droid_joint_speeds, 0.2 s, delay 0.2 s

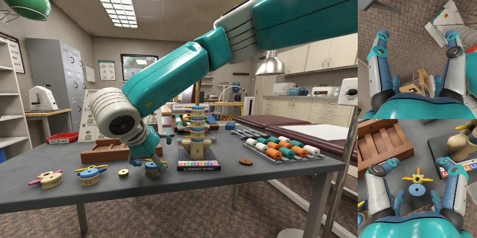R joints 99 27 -106 95 -121 89 91, 542 -147 67, 56 -47 -68, -82 -22 -52, 93, tips 0 -53 123, 53 0 123, 0 54 124, -54 0 124. L joints 97 77 -57 119 -62 104 -20, 361 259 308, 0 0 -100, 0 -100 0, 126, tips 0 73 123, 73 0 123, 0 -73 123, -73 0 123. Torso joints 342. Base. Head -27 11. Camera 161 -42 247, 88 -44 -19, -45 -89 0

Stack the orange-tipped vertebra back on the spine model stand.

[-0.10, -0.07, -0.05, -0.09, -0.08, -0.04, 0.04, 0.47, 0.000, 0.014, 0.000, -0.002, 0.000, 0.000, 0.000, -0.030, 0.000, 0.034, 0.000, 0.000, 0.00, 0.00, 0.00, 0.00, 0.00, 0.00, 0.00, 0.00, 0.000, 0.000, 0.000, 0.000, 0.000, 0.000, 0.000, 0.000, 0.000, 0.000, 0.000, 0.000, 0.000, 0.000, 0.000, 0.00, 0.00, 0.00]
